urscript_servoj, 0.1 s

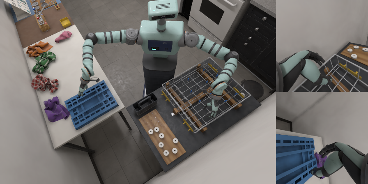R joints 86 93 -80 91 89 -81 61, 530 -536 1097, -12 -32 -94, 94 -34 -1, 45, tips 13 10 105, 20 68 105, 6 68 105. L joints 45 78 -30 100 84 -68 86, 575 357 1063, 20 -38 -90, -91 -42 -3, 45, tips 12 -11 104, 20 -68 105, 6 -68 105. Torso joints 278. Base. Camera 968 46 2101, -43 -15 -89, -15 98 -10
servoj([1.4930, 1.6198, -1.3895, 1.5878, 1.5520, -1.4136, 1.0701]) # right
rq_move(112) # right
set_thumb([0.013, 0.010, 0.105]) # right
set_index([0.020, 0.068, 0.105]) # right
set_middle([0.006, 0.068, 0.105]) # right
servoj([0.7934, 1.3646, -0.5255, 1.7511, 1.4620, -1.1932, 1.4958]) # left
rq_move(113) # left
set_thumb([0.012, -0.011, 0.104]) # left
set_index([0.020, -0.068, 0.105]) # left
set_middle([0.006, -0.068, 0.105]) # left
set_torso([0.278])
set_base([0.000, 0.000, 0.0000])

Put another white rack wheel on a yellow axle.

servoj([1.4992, 1.6342, -1.3873, 1.6148, 1.5529, -1.4262, 1.0862]) # right
set_thumb([0.013, 0.010, 0.104]) # right
servoj([0.7754, 1.3831, -0.5150, 1.7641, 1.4663, -1.1783, 1.4930]) # left
set_thumb([0.012, -0.010, 0.104]) # left
set_index([0.020, -0.069, 0.105]) # left
set_base([0.026, -0.030, -0.0032])
